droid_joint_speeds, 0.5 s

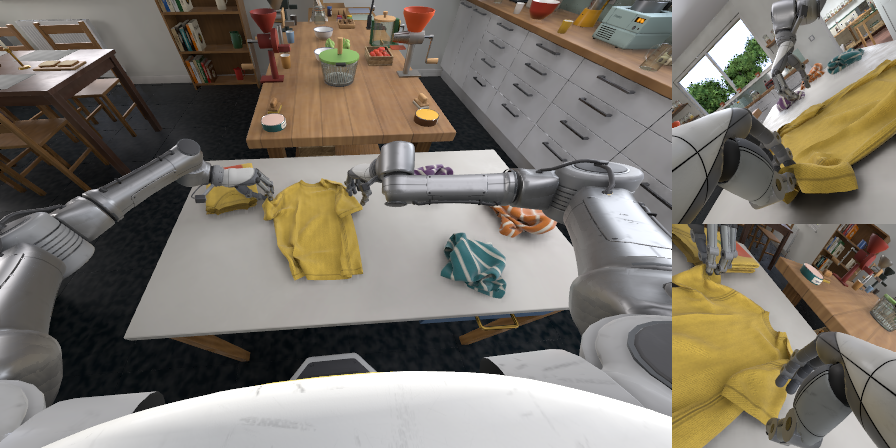R joints 59 54 -76 116 38 -56 59, 633 -120 882, 0 0 -100, 89 46 0, 38, tips 14 24 134, 25 77 135, 6 78 135, -11 78 131. L joints 51 51 -52 76 129 -54 -75, 686 186 853, 7 -42 -91, -13 90 -42, 0, tips 18 -47 132, 26 -62 135, 6 -60 135, -11 -55 132. Torso joints 724. Base. Camera 130 -6 1414, 60 -5 -80, -9 -100 0

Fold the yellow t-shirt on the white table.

[-0.05, -0.11, 0.00, -0.20, -0.08, 0.01, 0.05, 0.64, 0.000, 0.000, 0.000, 0.000, 0.000, 0.000, 0.000, 0.000, 0.000, 0.000, 0.000, 0.000, 0.00, 0.00, 0.00, 0.00, 0.00, 0.00, 0.00, 1.00, 0.000, 0.000, 0.000, 0.000, 0.000, 0.000, 0.000, 0.000, 0.000, 0.000, 0.000, 0.000, 0.000, 0.000, 0.000, 0.000]
